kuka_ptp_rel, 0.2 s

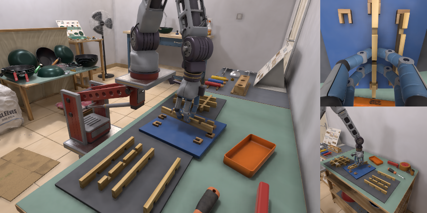R joints 36 32 120 -3 31 -118, 660 -272 63, -7 2 -100, 9 100 1, 4, tips 18 -8 147, 18 12 146, -18 11 146, -18 -9 146. Torso joints 373. Base. Camera 878 -882 406, -43 80 -43, 87 49 4

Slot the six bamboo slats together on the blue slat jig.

PTP_REL {A1 0.03, A2 0.82, A3 0.09, A4 -0.09, A5 -0.91, A6 -0.16}
GRIP(0.0)
